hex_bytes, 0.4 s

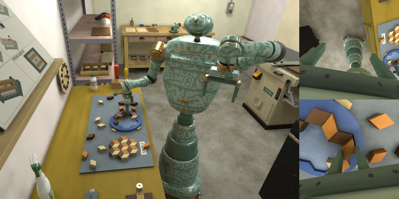R -136 868 1262, 0 100 0, -13 0 99, 29. L 311 433 757, 0 100 0, -92 0 39, 110. Base. Camera 935, 2 52 85, 100 -4 0

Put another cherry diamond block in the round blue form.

80882087B8007FD7E1CE9800800800800800800000800800800
